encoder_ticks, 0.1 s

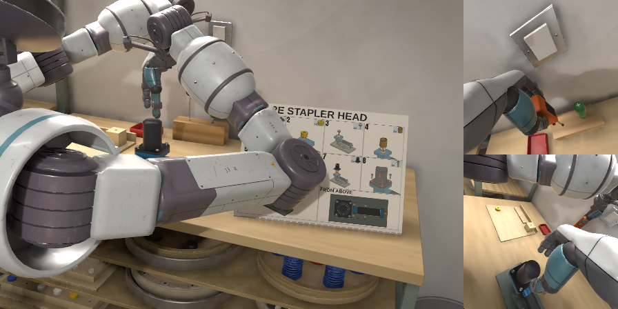R joints 114 26 -51 114 71 -94 32, 668 60 233, -1 0 -100, 70 72 -1, 70, tips 21 13 153, 33 103 155, 9 103 154. L joints 131 19 -66 48 50 -86 45, 1056 203 257, -1 -2 -100, -92 -38 1, 35, tips 21 -29 153, 33 -84 154, 9 -86 154. Torso joints 288. Base. Camera -325 -712 594, 82 44 -37, 49 -87 6
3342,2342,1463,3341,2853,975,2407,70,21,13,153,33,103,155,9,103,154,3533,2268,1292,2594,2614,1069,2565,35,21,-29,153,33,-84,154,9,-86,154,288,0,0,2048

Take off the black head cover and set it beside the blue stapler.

3337,2343,1461,3345,2850,977,2409,69,21,14,153,33,101,155,9,102,154,3533,2268,1292,2595,2614,1069,2565,20,26,-73,136,31,-62,147,8,-65,146,288,0,0,2048
